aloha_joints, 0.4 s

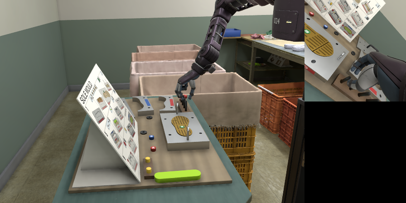R joints 33 82 -91 120 -7 -40 99, 323 -322 95, 0 1 -100, 100 -6 0, 21, tips 12 23 104, 19 56 105, 5 56 105, -8 34 55, -18 33 50. Torso joints 810. Base. Camera 607 784 483, -12 -93 -34, -99 13 -2
[0.570, 1.440, -1.581, 2.099, -0.129, -0.699, 1.729, 0.26, 0.012, 0.023, 0.104, 0.019, 0.056, 0.105, 0.005, 0.056, 0.105, -0.008, 0.034, 0.055, -0.018, 0.033, 0.050, 0.810, 0.000, 0.000, 0.000]

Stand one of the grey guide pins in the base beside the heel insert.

[0.535, 1.393, -1.584, 2.044, -0.186, -0.706, 1.778, 0.26, 0.012, 0.022, 0.104, 0.019, 0.056, 0.105, 0.005, 0.056, 0.105, -0.008, 0.034, 0.056, -0.018, 0.033, 0.050, 0.810, 0.000, 0.000, 0.000]
